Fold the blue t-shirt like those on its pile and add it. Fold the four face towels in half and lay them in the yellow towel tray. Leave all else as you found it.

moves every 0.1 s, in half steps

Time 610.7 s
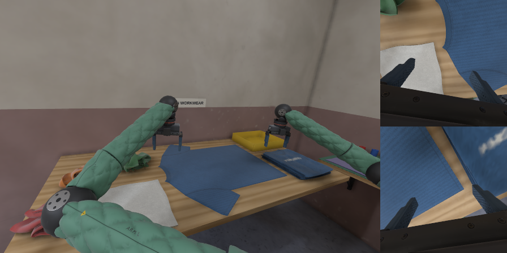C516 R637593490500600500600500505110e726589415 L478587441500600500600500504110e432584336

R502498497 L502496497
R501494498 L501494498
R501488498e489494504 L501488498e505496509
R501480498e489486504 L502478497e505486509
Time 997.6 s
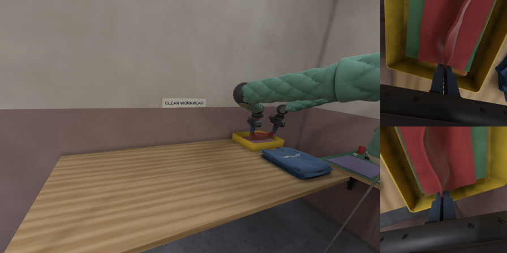C516 R691606602493599516461483590003e792495531 L635605582500598517540516410004e573514466

R508522481498500499500 L505520481
R508524481498500499500 L505522481498500499500
R507524482498500499500 L505524481e521522506
R505524484 L505524484498500499500
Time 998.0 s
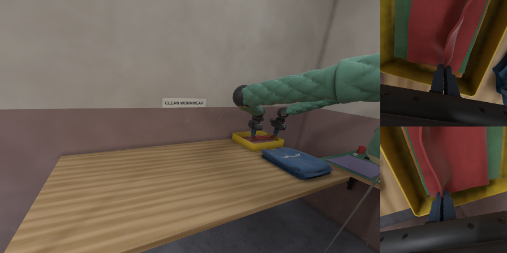C516 R693612599494599514460485591003e792498530 L637610578501599516540514409004e572517465

R503520487498500499500 L503518487
R503514490 L500514490
R501504493 L499504494
L501500496
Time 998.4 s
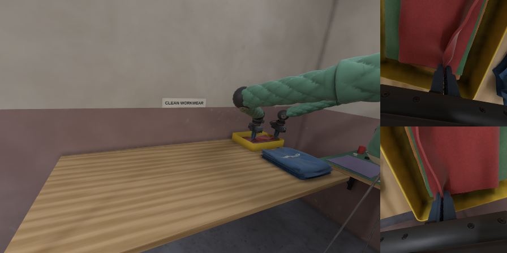C516 R694616597495599513460486591003e792500530 L637614577501599516540514409004e572519465

hold
hold
hold
R501500496499502502500 L499500494
R503504492497502500500e478512505 L499504492497500500500
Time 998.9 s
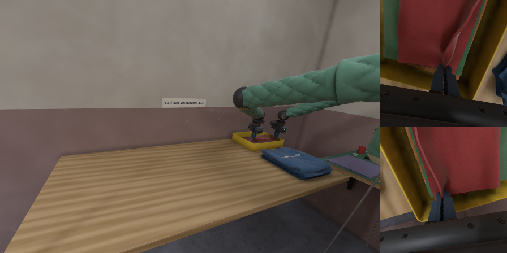C516 R694617597494599512461486591003e792500530 L637615576501599515540514409004e572519465

R505506494497500498500 L499506492
R502506494497500498500 L501506493
R505508491 L499506492500498500500
R503504492497500500500 L499504492498498499500
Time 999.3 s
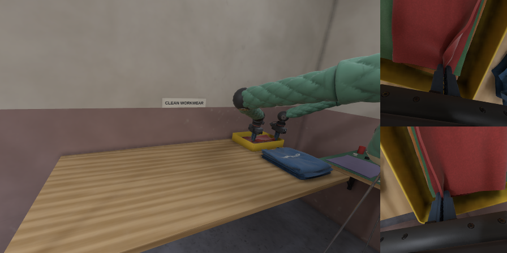C516 R695619596495599510461489591003e791500530 L638617575501599514540512409004e573520465

R502500494 L499502494
hold
hold
hold
R500496497501500498510 L501496496500500500510
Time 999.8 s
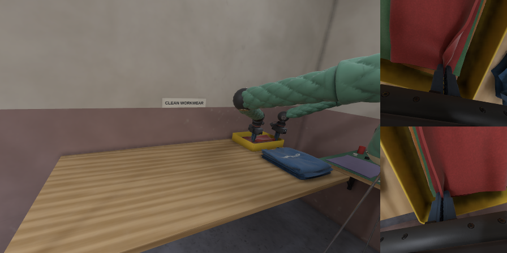C516 R695620596495599509461490591003e792501530 L638617575502599513540512409004e573521465

R498496496501500498512 L499496494500500500512
R499496494 L501496493
R501494493500500500510 L501494493502500501511
R502494491 L502494491
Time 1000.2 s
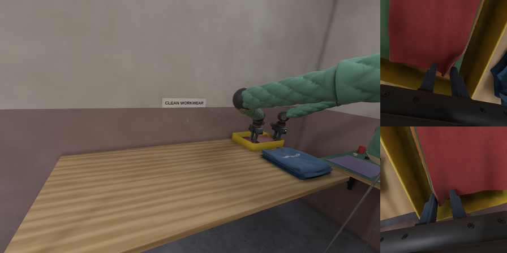C516 R695619595496599510461489591025e792501530 L638617574501599514540512409027e572521464

R501494493501500498505 L502496491500500500505
R502496494 L502496491
hold
hold
hold
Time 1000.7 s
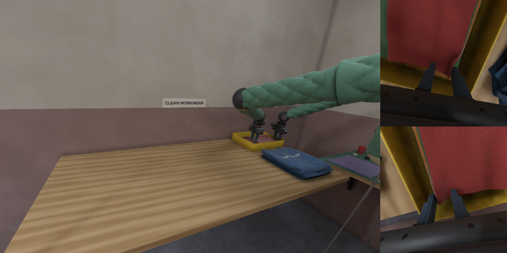C516 R696619594496599510461489591030e792500530 L638617573501599514540512409032e572521464

R499484494498500499500 L501486496
R499470494 L501474496
R499454494 L501460496499500502500e514484514
R501446496497500500503 L501452493497502500503
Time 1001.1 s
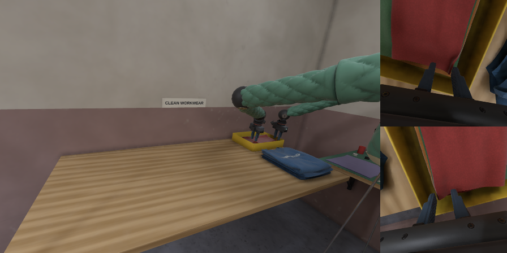C516 R696614594497600509461490591030e794498530 L638612573501599513540512409032e571517464

R500442497e492482504 L501446496497502500500
R500440497498500499506 L498446496497500500505
R498442499497500498500 L498446499497500500500
R497442500497500498503 L497446498496500502503
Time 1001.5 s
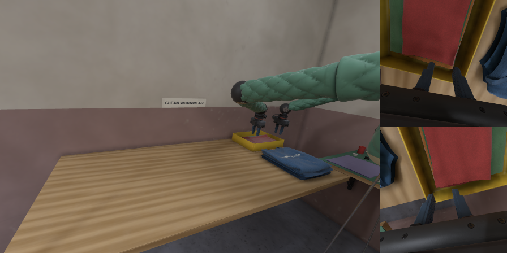C516 R696602594497600507460492592036e796492529 L638601573501599511539510409037e569512465

R499442502 L497446498
R499442504498500499504 L495444496496500502504
R499444504e483486505 L492444497e513478513
R498440506498500499505e482482506 L491444498496500502504e514474514
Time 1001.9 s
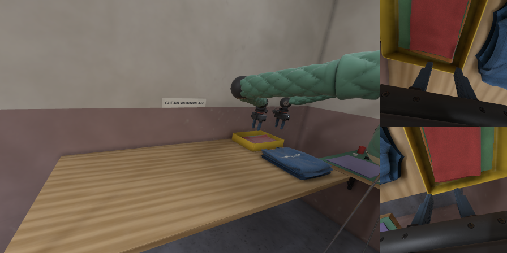C516 R696590595498600506460494592043e798487529 L638590573499600508539508408044e568505465

R497440508e483486505 L491444498
R497446508e483490505 L491446498496500502500
R498454506497500500500 L491454498
R499466504 L494468498
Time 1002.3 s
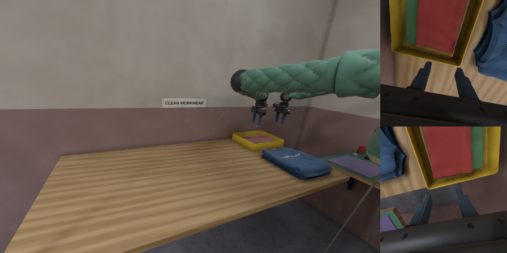C516 R695579597498600505460495592048e798482529 L636579573498600506539506408048e567498465

R499480502 L497482498
R498492499501500498503 L498490499500500500503
hold
hold
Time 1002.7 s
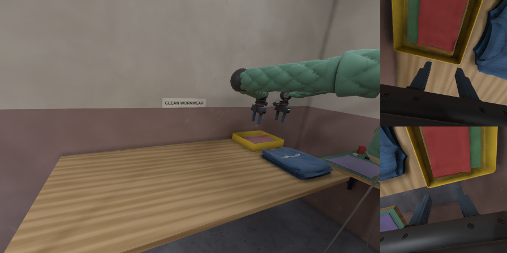C516 R695577598498600505460495592051e798481529 L636577573498600506539506408051e567498465

hold
hold
R507490485 L497490482
R513482474500500500504 L496482466498500499503
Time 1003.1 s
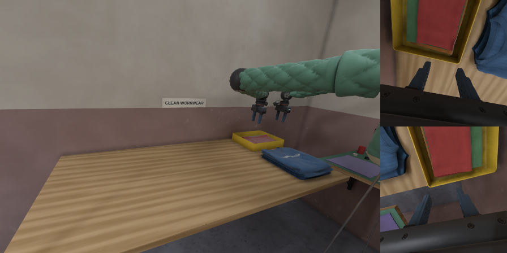C516 R696576597498600505460495592055e799481528 L635576571498600505539506408054e565497465

R520472459 L494472449
R524466450498500499503e523492490 L494468437497500500504
R527464447e523492490 L492466430
R527466450497500500503e524490489 L494466431
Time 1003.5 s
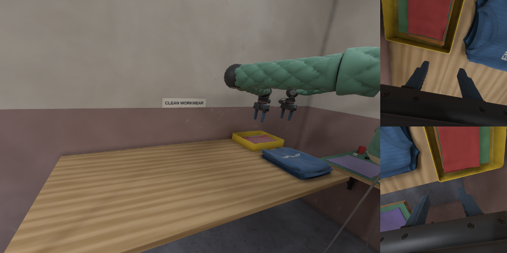C516 R702569586498600504460496592061e808478524 L634569558498600505539505408058e557494459

R528468448 L492468433498498499500
R527466450498500499503 L491468434498498499505
R527466450 L491466431498500499500e472486475
R526466449498500499503 L492466433496500499504
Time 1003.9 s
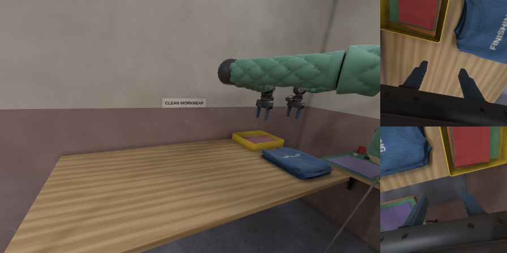C516 R708563576499600503460496592067e818475519 L632562543498600504540504408067e547490450

R527464447 L494466431
R528466448497500500503 L494466431
R528466448e522492485 L492466433498500499500
R526466449498500499503 L492466433498500499505
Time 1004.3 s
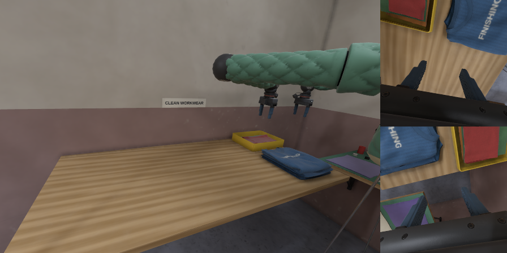C516 R714555565498600502460497592073e828473513 L631555529499600503540503408072e540486443

R527466447 L491466431
R527466450498498499503 L492468433496500499503
R528464448 L494466431
R528466448497500498503 L492466433498500499504e478484470
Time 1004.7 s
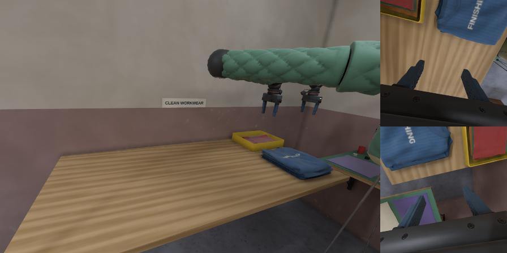C516 R721548553499600502460498591079e837472507 L629548514499600501540502408079e533483434

R527466447 L492466433498500499500e479478468
R526466449e523494480 L494468434
R521474458497500500500 L495474445497500500500e485494478
R512476472e508490493 L496476461
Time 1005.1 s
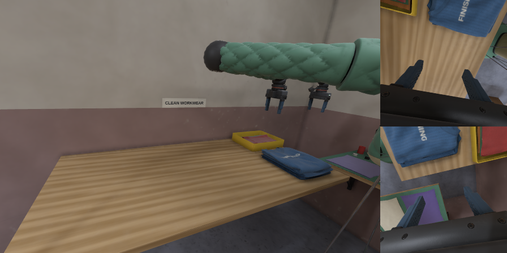C516 R726543544499600500460499592079e844472500 L628542501499600501540501408079e528478426

R507494485 L496494479
R501492496
R500500497 L498502499498500499500
hold
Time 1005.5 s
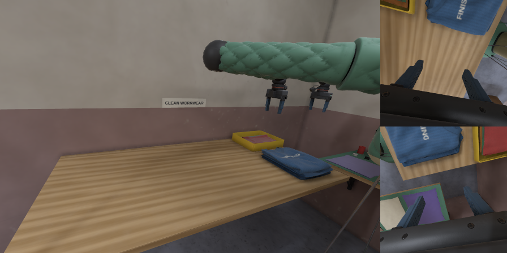C516 R727542543500600500460500592079e845472499 L628542501500600500540500408079e527477425

hold
hold
R498494493 L499496492
hold
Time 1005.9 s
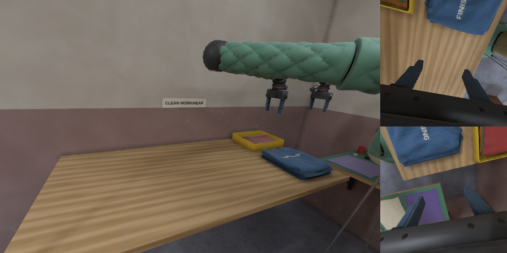C516 R726542543499600500460500592079e845472499 L628542500500600500540500408079e527477425

R498496496
hold
hold
hold
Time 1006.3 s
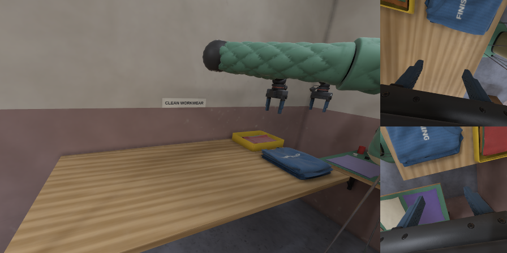C516 R726542543500600500460500592079e845472499 L628542500500600500540500408079e527477425

hold
hold
hold
hold
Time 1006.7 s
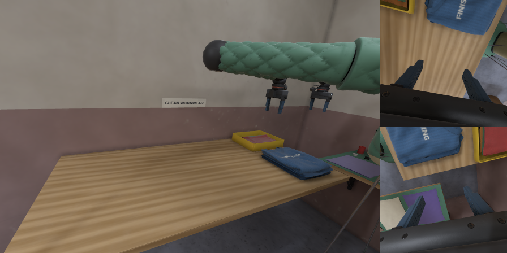C516 R726542543500600500460500592079e845472499 L628542500500600500540500408079e527477425

hold
hold
hold
hold
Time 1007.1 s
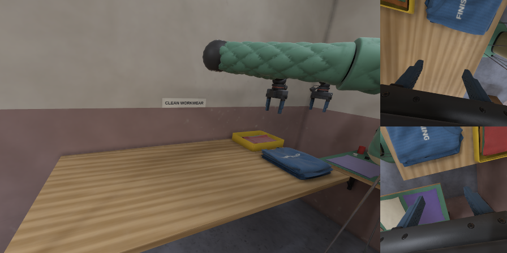C516 R726542543500600500460500592079e845472499 L628542500500600500540500408079e527477425

done
